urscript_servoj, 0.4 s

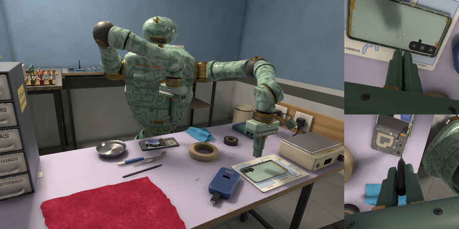R joints 144 2 -111 99 -80 81 -74, 455 45 124, 1 -1 -100, -69 -72 0, 11. L joints 127 38 -122 68 -96 88 21, 675 331 61, 6 0 -100, 40 -92 3, 2. Torso joints 140. Base. Camera 1282 -34 419, -94 9 -34, 8 100 5
servoj([2.5137, 0.0272, -1.9411, 1.7364, -1.4021, 1.4161, -1.2983]) # right
rq_move(229) # right
servoj([2.2232, 0.6712, -2.1206, 1.1787, -1.6803, 1.5438, 0.3657]) # left
rq_move(250) # left
set_torso([0.140])
set_base([0.000, 0.000, 0.0000])

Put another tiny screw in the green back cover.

servoj([2.5457, 0.0318, -1.9957, 1.7535, -1.3459, 1.3605, -0.3779]) # right
rq_move(255) # right
servoj([2.1125, 0.6452, -2.1085, 1.0028, -1.6760, 1.4441, 0.2817]) # left
rq_move(242) # left
